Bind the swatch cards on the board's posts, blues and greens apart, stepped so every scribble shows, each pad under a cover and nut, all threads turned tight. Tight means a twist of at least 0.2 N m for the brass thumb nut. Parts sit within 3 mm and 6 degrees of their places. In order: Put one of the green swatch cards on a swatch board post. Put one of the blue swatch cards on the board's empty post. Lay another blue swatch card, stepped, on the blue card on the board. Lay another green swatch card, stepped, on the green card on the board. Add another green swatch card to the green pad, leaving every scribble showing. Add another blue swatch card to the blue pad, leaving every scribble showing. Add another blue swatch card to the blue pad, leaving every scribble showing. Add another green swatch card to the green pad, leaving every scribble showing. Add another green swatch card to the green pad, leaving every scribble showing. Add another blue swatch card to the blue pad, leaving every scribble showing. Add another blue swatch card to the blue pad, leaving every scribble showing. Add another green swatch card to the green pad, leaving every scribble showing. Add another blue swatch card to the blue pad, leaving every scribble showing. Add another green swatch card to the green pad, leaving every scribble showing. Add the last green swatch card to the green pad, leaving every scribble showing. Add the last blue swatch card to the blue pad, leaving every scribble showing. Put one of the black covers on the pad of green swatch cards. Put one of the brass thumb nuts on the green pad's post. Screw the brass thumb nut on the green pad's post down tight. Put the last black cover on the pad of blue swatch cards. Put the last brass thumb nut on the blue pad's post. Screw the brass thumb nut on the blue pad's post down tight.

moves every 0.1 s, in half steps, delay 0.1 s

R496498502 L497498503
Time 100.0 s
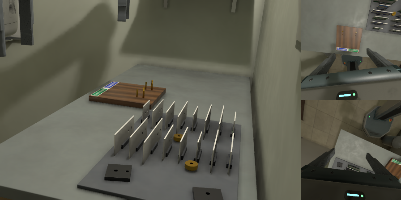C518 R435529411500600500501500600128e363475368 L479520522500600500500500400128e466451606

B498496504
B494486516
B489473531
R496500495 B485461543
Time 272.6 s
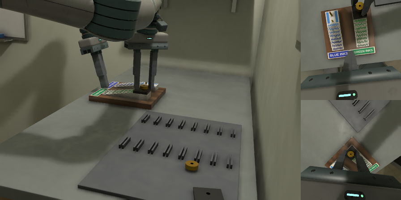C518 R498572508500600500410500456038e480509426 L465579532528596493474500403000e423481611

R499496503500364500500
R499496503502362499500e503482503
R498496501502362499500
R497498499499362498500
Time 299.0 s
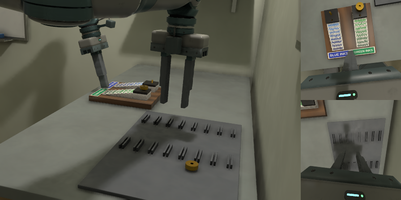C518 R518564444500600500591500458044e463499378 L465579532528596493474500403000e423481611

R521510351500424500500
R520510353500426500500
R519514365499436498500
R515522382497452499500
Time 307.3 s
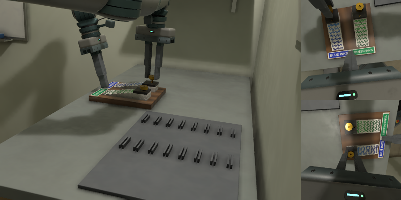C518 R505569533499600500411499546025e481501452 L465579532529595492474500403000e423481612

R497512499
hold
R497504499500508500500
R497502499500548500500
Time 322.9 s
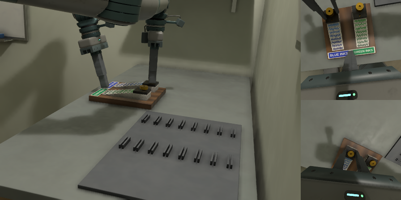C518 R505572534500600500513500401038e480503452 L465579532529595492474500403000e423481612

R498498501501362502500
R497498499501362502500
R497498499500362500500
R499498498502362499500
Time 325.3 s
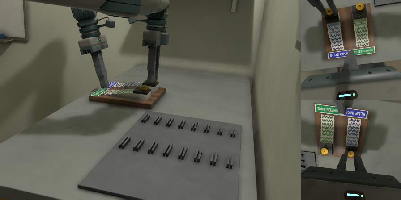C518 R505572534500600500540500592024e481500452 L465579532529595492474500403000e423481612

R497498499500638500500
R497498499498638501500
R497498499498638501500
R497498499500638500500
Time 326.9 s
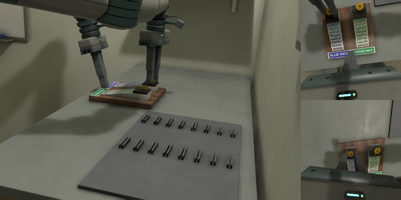C518 R505572534500600500440500420024e480506452 L465579532529595492474500403000e423481612

R497498499500608500500
R497498499500564500500
hold
hold
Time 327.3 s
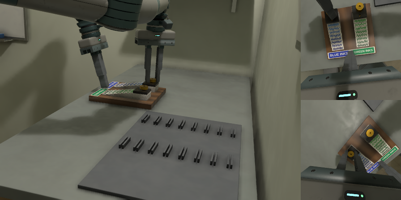C518 R505572534500600500403500475024e480507452 L465579532529595492474500403000e423481612

hold
R497498499500492500514
R497498499500454500500
R497498499500408500500
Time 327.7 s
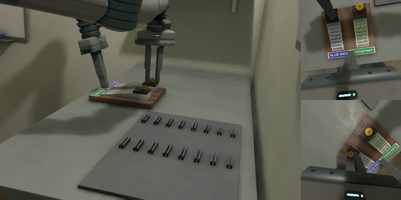C518 R505572534500600500403500477036e480507452 L465579532529595492474500403000e423481612

R498498501500378500500
R500498500500368500500
R498498501500364500500
R497498499500364500500
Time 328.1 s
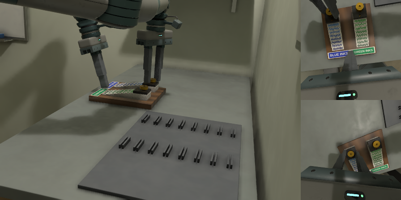C518 R505572534500600500436500423038e480505452 L465579532529595492474500403000e423481612

R497498499502364499500
R499498498502364499500
R499498498500364500500
R498498501500364500500
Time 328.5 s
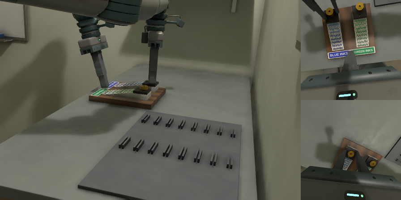C518 R505572534500600500514500401038e480503452 L465579532529595492474500403000e423481612

R498498501500364500500
R497498499500362500500
R497498499500362500500
R497498499500364500500
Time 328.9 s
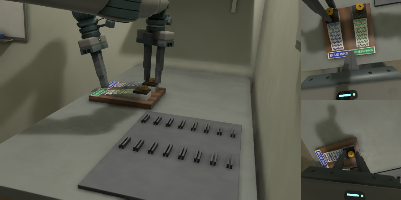C518 R505572534500600500583500444038e481502452 L465579532529595492474500403000e423481612

R499498498500364500500
R499498498500364500500
R499498498501364502500
R498498501501364502500
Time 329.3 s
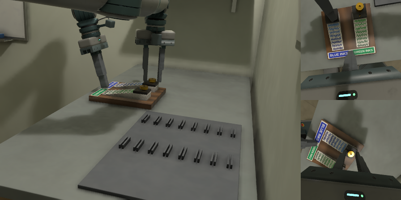C518 R505572533500600500597500524038e481500452 L465579532529595492474500403000e423481612

R498498501500364500500
R497498499500364500500
R497498499500364500500
R497498499500364500500
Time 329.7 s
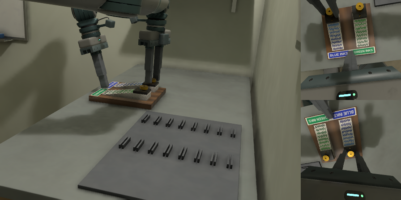C518 R505572534500600500547500588038e481499452 L465579532529595492474500403000e423481612

R497500499500364500500
R497500499500362500500
R497498499500368500500
R498498501500438500500
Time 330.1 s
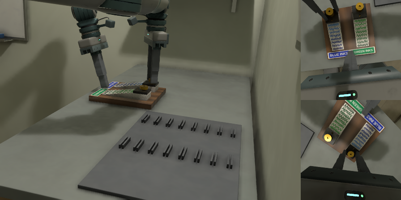C518 R505572533500600500466500594038e481499452 L465579532529595492474500403000e423481612

R498498501500530500475
R498498501500600500500
R498498501500628500500
R497498499500634500500
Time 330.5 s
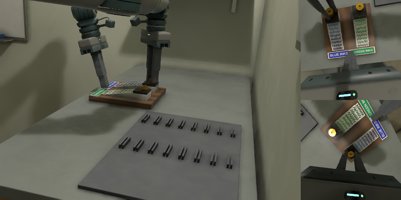C518 R505572534500600500463500593024e481499452 L465579532529595492474500403000e423481612

R497498499500636500500
R497498499500636500500
R497498499500636500500
R497498499500636500500
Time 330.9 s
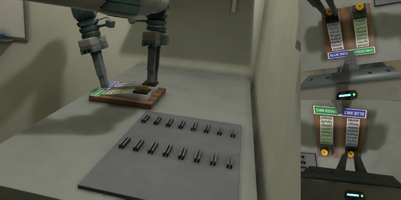C518 R505572534500600500543500590024e481500452 L465579532529595492474500403000e423481612

R497498499500636500500
R497498499500636500500
R497498499500636500500
R497498499500638500500
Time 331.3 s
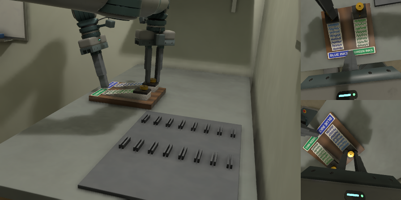C518 R505572534500600500596500529024e481501452 L465579532529595492474500403000e423481612

R497498499498638501500
R497498499498636501500
R497498499500636500500
R497498499500636500500
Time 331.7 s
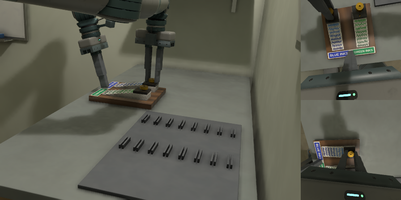C518 R505572534500600500585500448024e481502452 L465579532529595492474500403000e423481612

R497498499500636500500
R497498499500636500500
R497498499500636500500
R497498499500638500500
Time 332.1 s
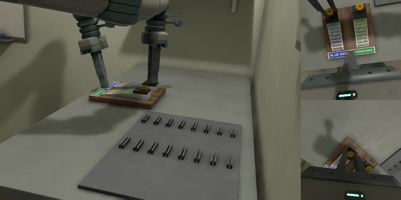C518 R505572534500600500519500402024e480504452 L465579532529595492474500403000e423481612

R497498499500638500500
R497498499500636500500e499506507
R497498499500636500500
R497498499500638500500
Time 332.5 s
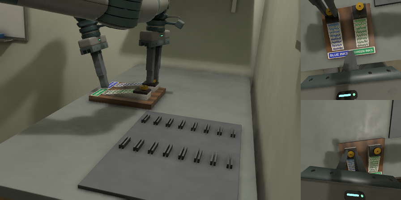C518 R505572534500600500440500420024e480506452 L465579532529595492474500403000e423481612

R497498499500610500500
R497498499500564500500
hold
hold
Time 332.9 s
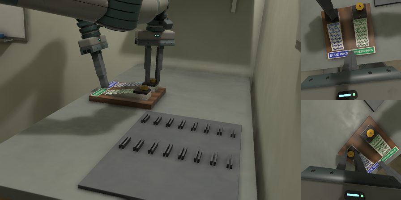C518 R505572534500600500404500473025e480507452 L465579532529595492474500403000e423481612

hold
R497498499500504500500
R497498499500514500500
R497498499500524500500
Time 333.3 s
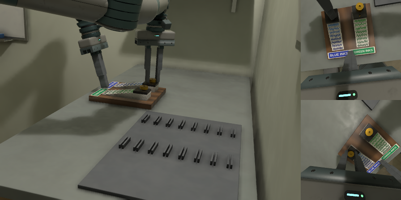C518 R505572534500600500403500476025e480507452 L465579532529595492474500403000e423481612

R497498499500522500500
hold
hold
hold
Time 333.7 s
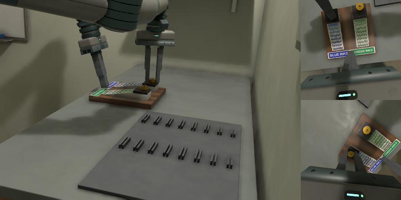C518 R505572534500600500401500487025e480507452 L465579532529595492474500403000e423481612

R497500499500502500519
hold
hold
hold
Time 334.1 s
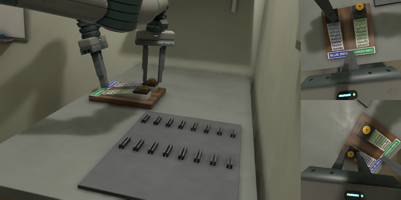C518 R505572534500600500401500487044e480507452 L465579532529595492474500403000e423481612

R499494498 L498498501
R497478499 L498482501
R497456499 L498462501
R495430494 L497436499
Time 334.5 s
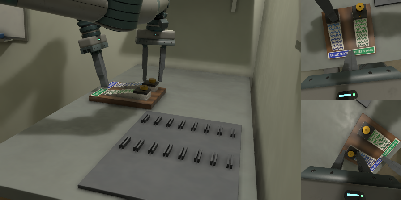C518 R505570534500600500401500488044e480507452 L465578532529595492474500403000e423481612

R493412485 L496420500500500500540
R490400467 L497410499500500500540
R485398452 L497410499500500500535
R483406442 L498424496
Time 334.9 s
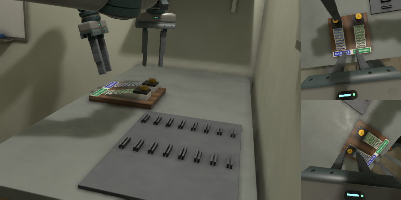C518 R504555530501600500401501488044e481500449 L465564532529595492474500403044e421472613

R482418440499500503500e506446449 L499442498
R485436452e503444457 L497466499e493472499
R488454464e500454470 L498484501e498486496
R491474480
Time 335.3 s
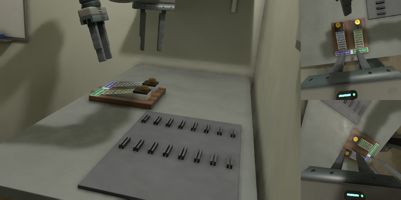C518 R502542521500600500401500488044e482490440 L465554532529595492474500403044e419465613

hold
hold
hold
hold
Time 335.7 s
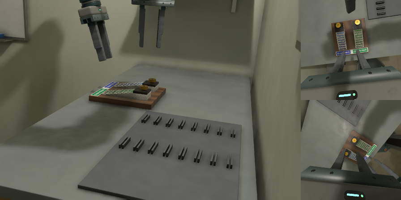C518 R501540519499600500401499488044e482487437 L465554532529595492474500403044e419464613

hold
hold
L497498499
L498498496
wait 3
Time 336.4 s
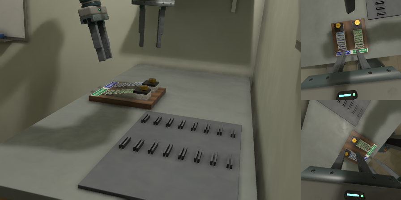C518 R501540519499600500401499488044e482487437 L465554531529595492474500403044e419464613

hold
hold
hold
hold
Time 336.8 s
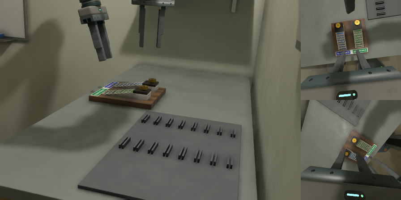C518 R501540519499600500401499488044e482487437 L465554531529595492474500403044e419464613

hold
hold
hold
hold
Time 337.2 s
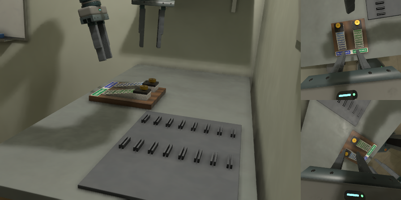C518 R501540519499600500401499488044e482487437 L465554531529595492474500403044e419464613

done
